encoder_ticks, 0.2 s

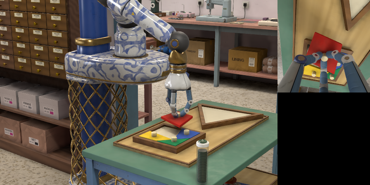R joints -111 -67 -122 96 -67 59 28, 486 -256 84, 0 -1 -100, 97 -26 0, 12, tips 0 -12 146, 13 8 146, -13 7 147. Torso joints 525. Base. Camera 1363 -1557 578, -61 75 -26, 78 63 -1
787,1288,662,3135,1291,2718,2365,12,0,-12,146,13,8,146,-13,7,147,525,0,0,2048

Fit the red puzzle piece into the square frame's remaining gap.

818,1264,664,3098,1280,2729,2237,0,0,4,137,-7,-4,133,9,-5,132,525,0,0,2048
